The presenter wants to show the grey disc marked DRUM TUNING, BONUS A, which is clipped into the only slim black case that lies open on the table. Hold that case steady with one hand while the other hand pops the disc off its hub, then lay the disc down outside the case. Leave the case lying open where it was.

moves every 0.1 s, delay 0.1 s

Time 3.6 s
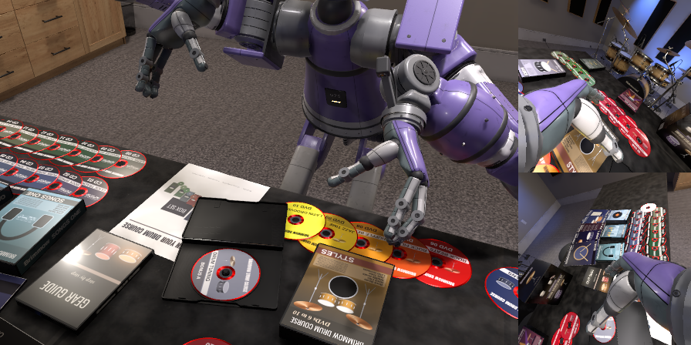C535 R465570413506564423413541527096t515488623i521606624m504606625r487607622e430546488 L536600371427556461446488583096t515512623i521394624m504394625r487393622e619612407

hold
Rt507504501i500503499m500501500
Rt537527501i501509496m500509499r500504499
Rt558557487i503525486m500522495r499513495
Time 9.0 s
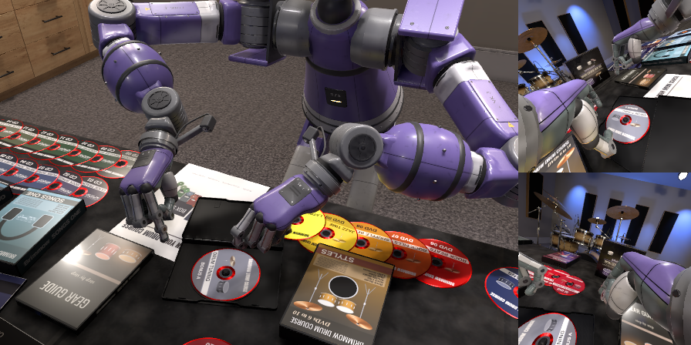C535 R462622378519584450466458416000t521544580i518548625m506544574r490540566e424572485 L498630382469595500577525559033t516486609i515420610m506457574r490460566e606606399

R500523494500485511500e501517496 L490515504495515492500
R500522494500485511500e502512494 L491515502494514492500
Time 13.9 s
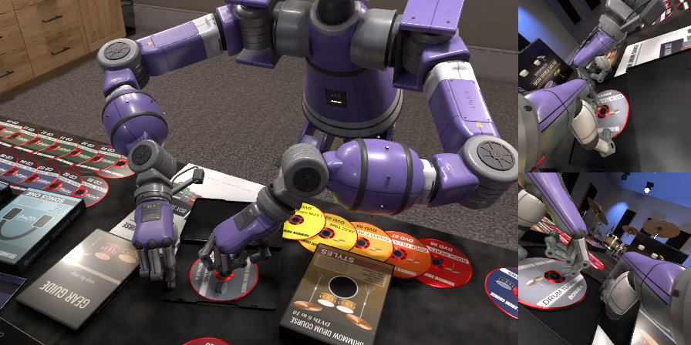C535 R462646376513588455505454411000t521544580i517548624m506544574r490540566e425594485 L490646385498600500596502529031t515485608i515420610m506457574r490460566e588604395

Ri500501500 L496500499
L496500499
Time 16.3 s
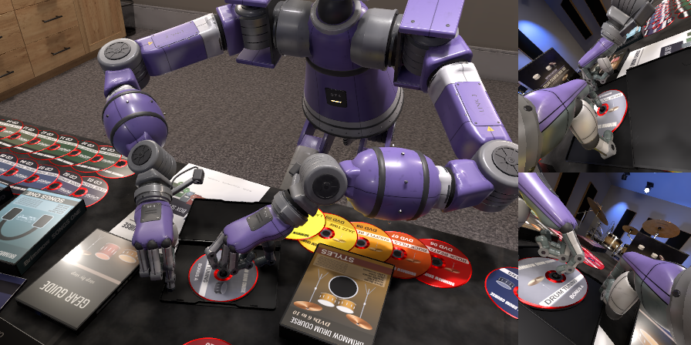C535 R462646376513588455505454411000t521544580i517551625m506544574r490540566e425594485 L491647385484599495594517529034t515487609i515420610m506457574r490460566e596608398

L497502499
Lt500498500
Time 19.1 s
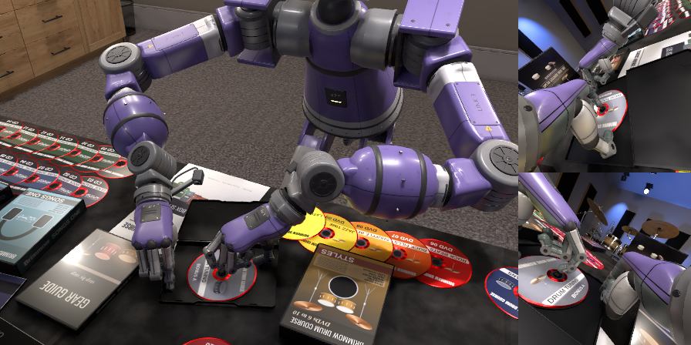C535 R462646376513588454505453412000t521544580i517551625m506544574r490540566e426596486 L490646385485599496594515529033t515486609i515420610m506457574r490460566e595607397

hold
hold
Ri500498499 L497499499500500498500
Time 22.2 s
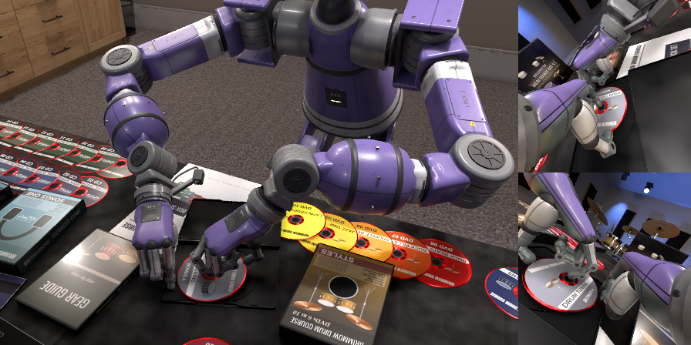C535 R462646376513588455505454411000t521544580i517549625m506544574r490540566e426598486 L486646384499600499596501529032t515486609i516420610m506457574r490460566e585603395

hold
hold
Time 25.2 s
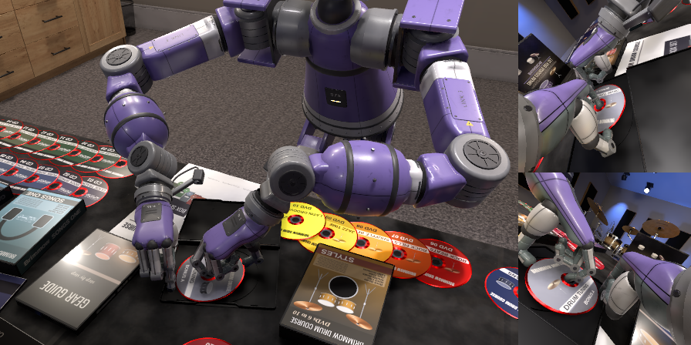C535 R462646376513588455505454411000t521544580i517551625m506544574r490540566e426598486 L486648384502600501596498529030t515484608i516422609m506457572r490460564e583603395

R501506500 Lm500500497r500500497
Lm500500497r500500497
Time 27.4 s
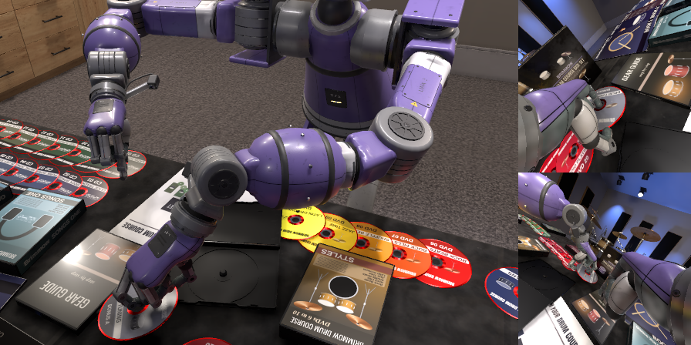C535 R439614410513589456505455411000t521544580i518546624m506544574r490540566e422577527 L461638361499600500582501557029t516483607i516423608m507456563r489457556e552594400

R495494506e502482506 L492511493e487501508
R495497505500501501500e502489505 L493516495
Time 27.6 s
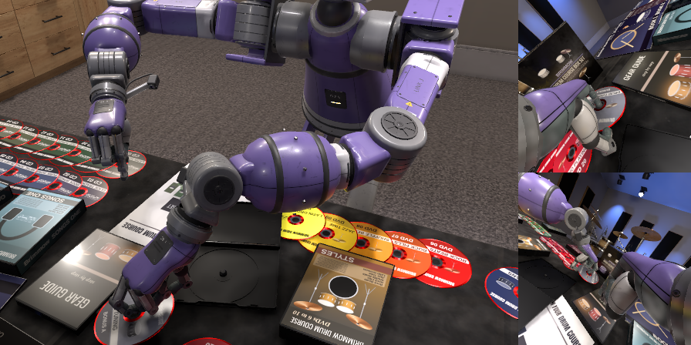C535 R439613411514589456506455411000t521544580i518547624m506544574r490540566e422575527 L460640359499600499580501560029t516483607i516423608m507456563r489457556e550594401

Re500497501 L496521497500499500500
L498516498
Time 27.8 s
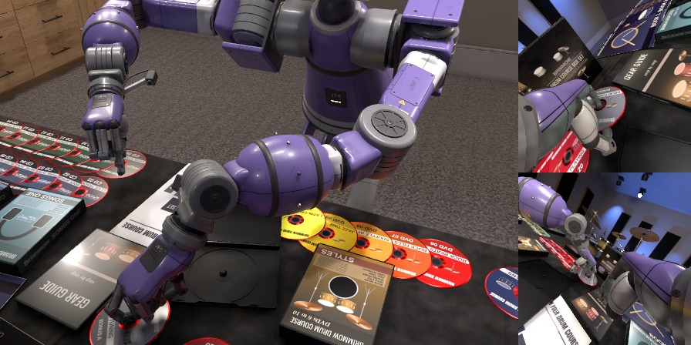C535 R438612412513588455505454411000t521544580i518548625m506544574r490540566e422572528 L458643358499600499580502560029t516483607i516423608m507456563r489457556e547594403

L500511499
L500508500t500496499i500504499m500499499r500500499
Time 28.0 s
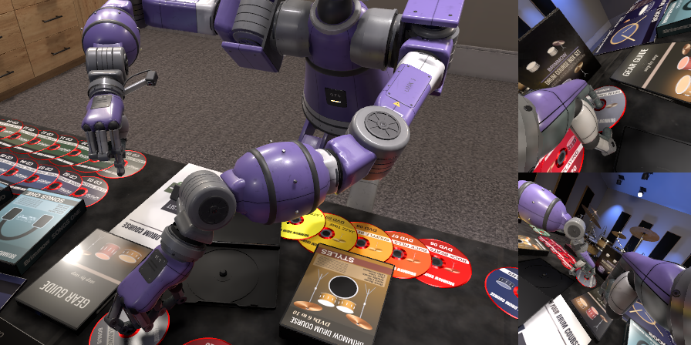C535 R438613412513589456505455411000t521544580i518548625m506544574r490540566e422572528 L458647358499600499579502561026t516481607i516425607m507456563r489457556e546596404

L500505500t500497499i500503500
Lt500503500i500499501m499501505r501502504
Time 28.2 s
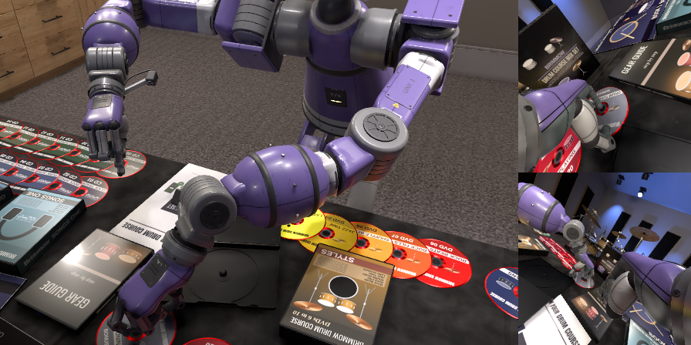C535 R438613412512589456505455411000t521544580i518548625m506544574r490540566e422572528 L458649358499600499579502561022t516478606i517427606m507455563r489457556e545596405

L500501500t500502500m499501509r501502508
Lt500502501
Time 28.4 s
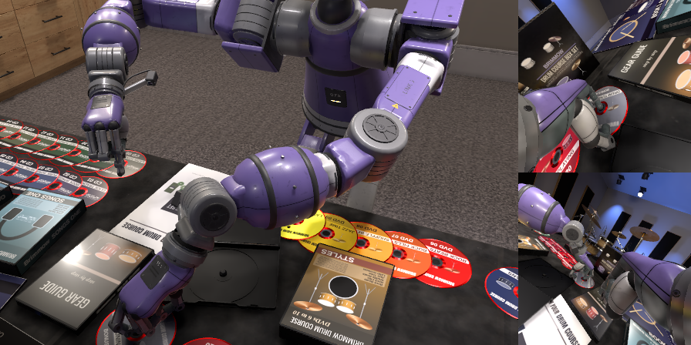C535 R438613412512589456505455411000t521544580i518548625m506544574r490540566e422572528 L458649358499600499579502561020t516477606i517429607m507455564r490457556e546597405

Lt501500500m500500506r500501506
Lm500500504r500501504
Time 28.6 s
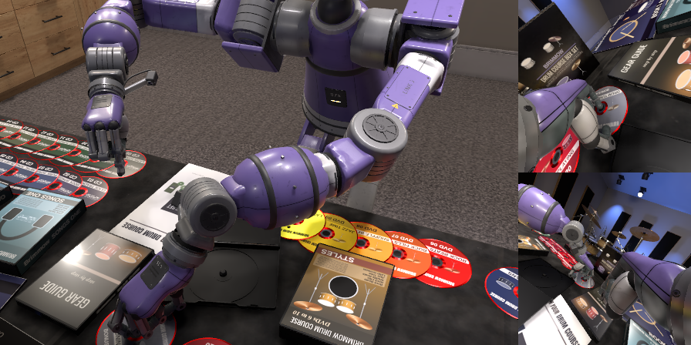C535 R438613412512589456505455411000t521544580i518548625m506544574r490540566e422572528 L458649358498600499579502561023t516479606i517427607m506456571r490459562e545597405

L500501500501500499500t501501500
L499501499502500497500t500501501
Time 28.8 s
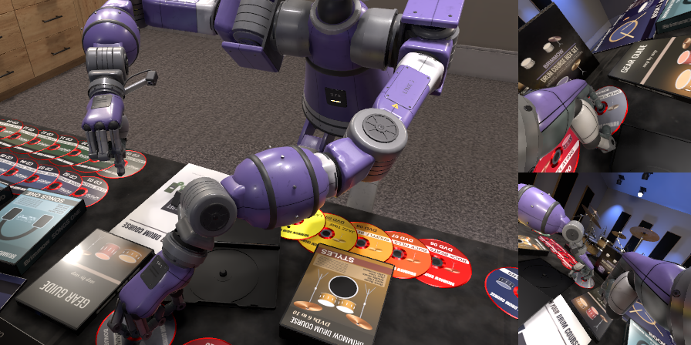C535 R438613412512589456505455411000t521544580i518548625m506544574r490540566e422572528 L458649358498600499579502561023t517479606i517427607m506456573r490460565e545597405

L498501498503500496500
L498501496
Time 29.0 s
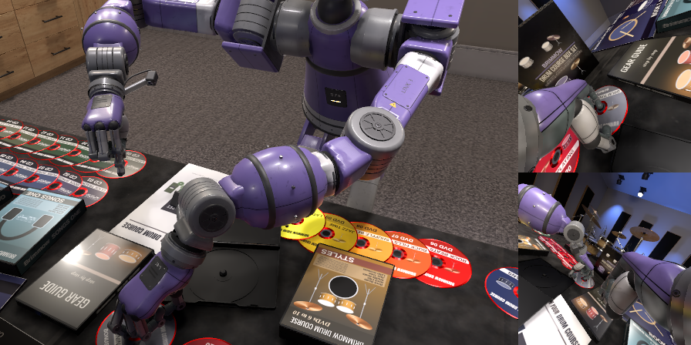C535 R438613412512589456505455411000t521544580i518548625m506544574r490540566e422572528 L458650358500600501579499561023t517480606i517427607m506456574r490460566e543596406

L497500494
L496500492
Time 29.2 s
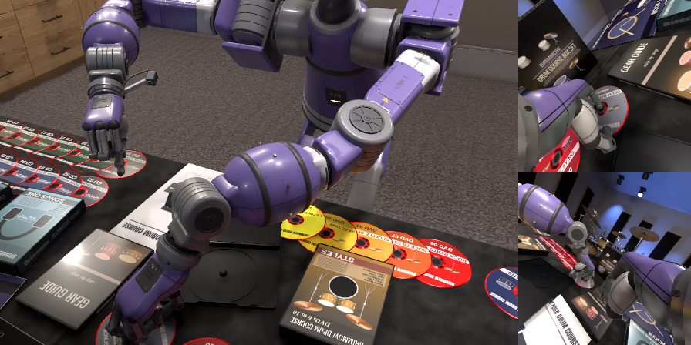C535 R438613412512589456505455411000t521544580i518548625m506544574r490540566e422572528 L457649357502600502579497561023t517480607i517427607m506456574r490460566e540594408

L496500493i499499501
L498501497e479489517
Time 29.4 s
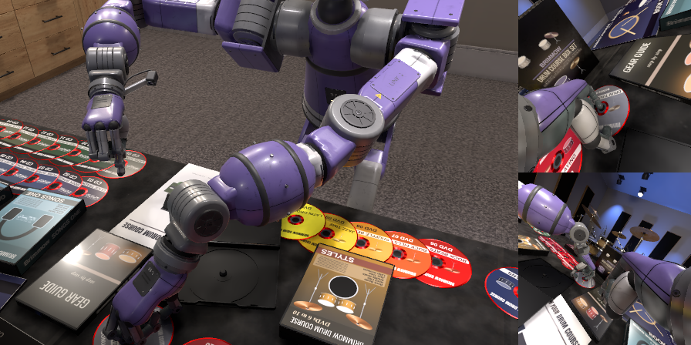C535 R438613412512589456505455411000t521544580i518548625m506544574r490540566e422572528 L457649355502600503579497561023t517480607i517427607m506456574r490460566e535592411

Le485492513
hold
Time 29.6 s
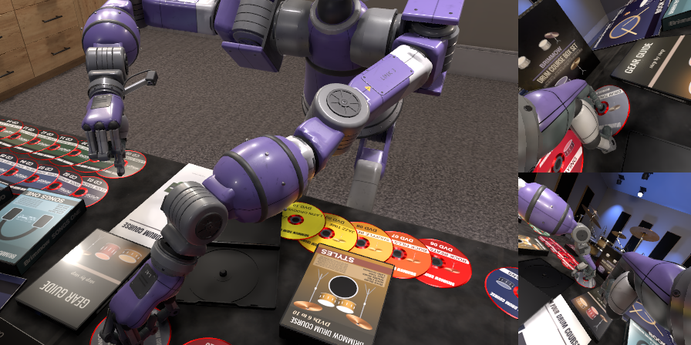C535 R438613412512589456505455411000t521544580i518548625m506544574r490540566e422572528 L456649355502600502579497561023t517480607i517427607m506456574r490460566e530590415

hold
Lt500499499i500498501
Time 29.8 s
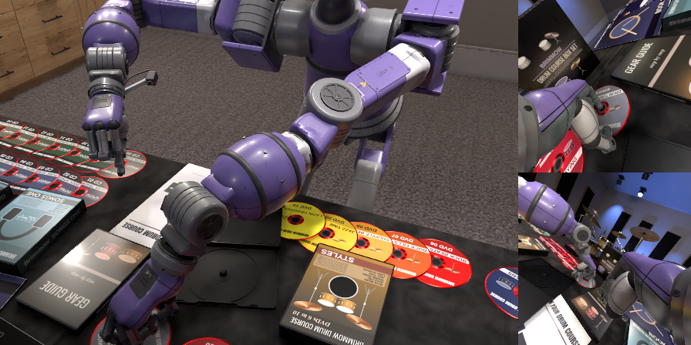C535 R438613412512589456505455411000t521544580i518548625m506544574r490540566e422572528 L456649355502600502579497561023t517480607i517428607m506456574r490460566e529589417

Li499498501
Lt499503500i499493501
L500499499t498508505i497486507e510504493
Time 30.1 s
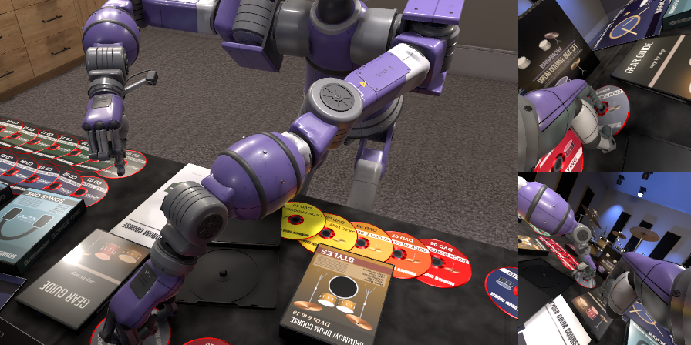C535 R438613412512589456505455411000t521544580i518548625m506544574r490540566e422572528 L456649355502600502579497561023t517480606i517427607m506456574r490460566e529589417

L500496500i497485507e515505486
L502493500t499505504i498488507e516502485
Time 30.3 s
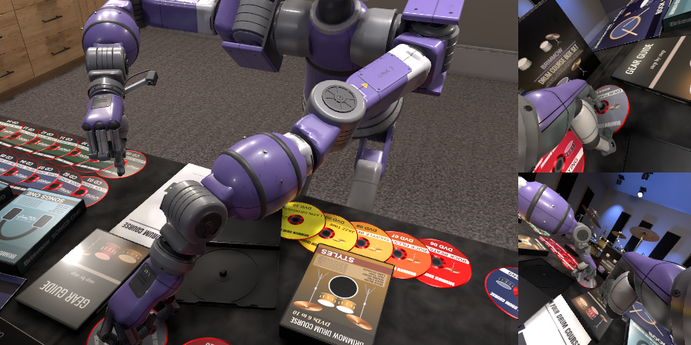C535 R438613412512589456505455411000t521544580i518548625m506544574r490540566e422572528 L456648354502600502579497561031t515485609i515421610m506456574r490460566e530589415

L502490501t500503502i499491504e516498487
L502484501500500501500i500497501e517497485
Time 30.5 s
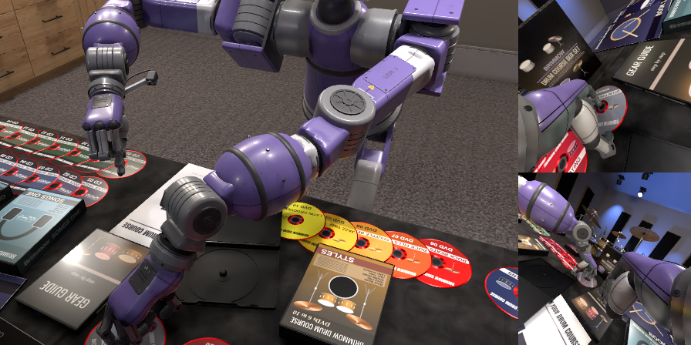C535 R438613412512589456505455411000t521544580i518548625m506544574r490540566e422572528 L456647354502600502579497561038t515488611i514412615m506456574r490460566e533590412

L503479502499500502500i501504499e524497482
L507475504496500505500i501507498e536501474
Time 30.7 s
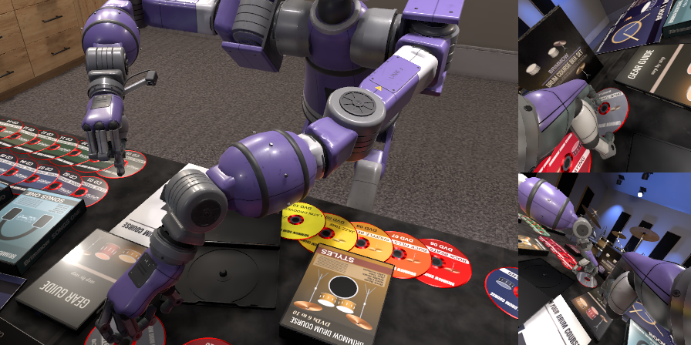C535 R438613412512589456505455411000t521544580i518548625m506544574r490540566e422572528 L457643355501600501579498561040t515489612i514411616m506456574r490460566e537589409

L510474506495500507500i501506498
L512473507494500508500
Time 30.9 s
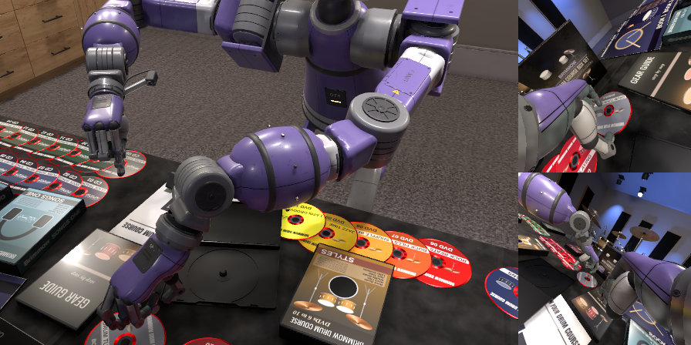C535 R438613412513589456505455411000t521544580i518548625m506544574r490540566e422572528 L458638356497600497579504561038t515489612i515416614m506456574r490460566e545589403

L517470512493500510500
L522467516492501511500
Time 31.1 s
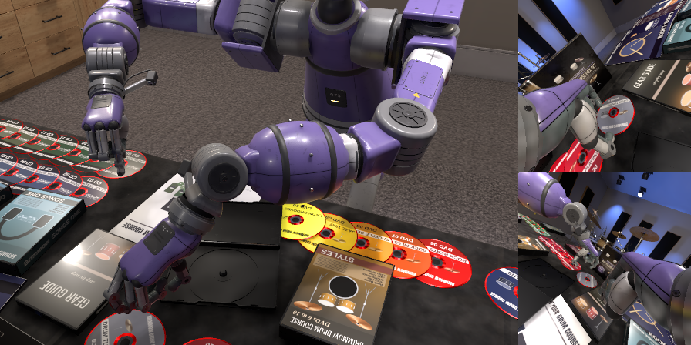C535 R438613412513589456505455411000t521544580i518548625m506544574r490540566e422572528 L461631357491599492578512561037t515489612i515418613m506456574r490460566e553589399

L527467517491501512500
L526471517492500511500
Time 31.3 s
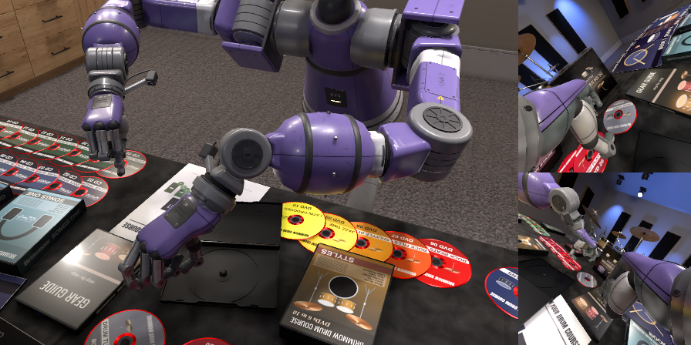C535 R438613412513589456505455411000t521544580i518548625m506544574r490540566e422572528 L466624360482597486577523559037t515489612i515418613m506456574r490460566e565589395

L522477515494500509500
L515485511496501506500
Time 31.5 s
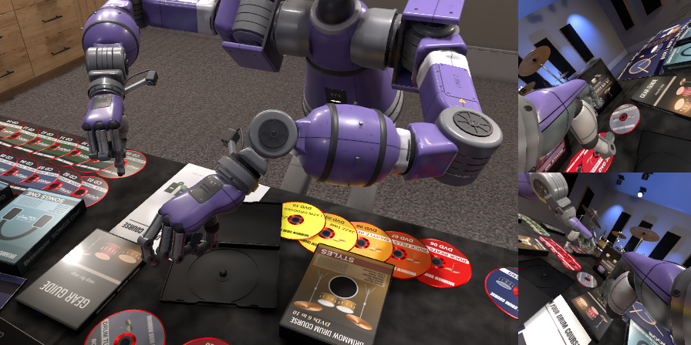C535 R438613412513589456505455411000t521544580i518548625m506544574r490540566e422572528 L471618364474594479575533558037t515489612i515418613m506456574r490460566e575590393

L508492506498501503500
hold
